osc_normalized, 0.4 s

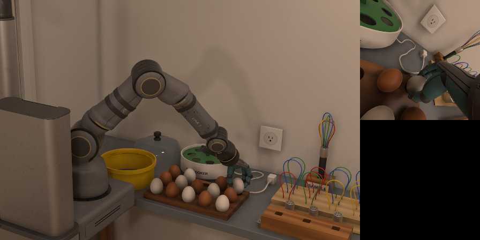R 424 -342 888, 0 0 -100, 88 -47 0, 37, tips 13 14 104, 18 64 105, 3 63 105. Base. Camera -1160 -934 1701, 84 43 -33, 47 -88 3

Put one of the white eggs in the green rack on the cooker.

[0.100, 0.208, 0.293, -0.002, -0.001, 0.178, 0.46, -0.002, 0.021, -0.004, -0.002, -0.018, -0.001, -0.001, -0.015, 0.002, 0.000, 0.000, 0.000]
